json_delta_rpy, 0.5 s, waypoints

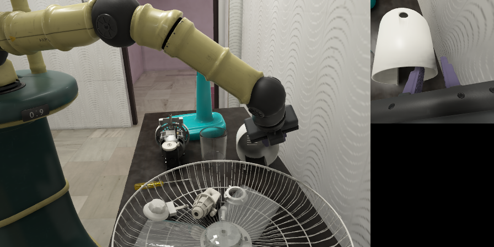R 607 458 848, -17 65 -74, 75 57 33, 32. Camera 865 -139 1181, -64 66 -41, 73 68 -6

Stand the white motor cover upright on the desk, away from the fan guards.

{"arm": {"position": {"x": -20.5, "y": -36.1, "z": 42.3}, "rotation": {"roll": -20.1, "pitch": -11.8, "yaw": -5.1}, "grip": 0.70}}
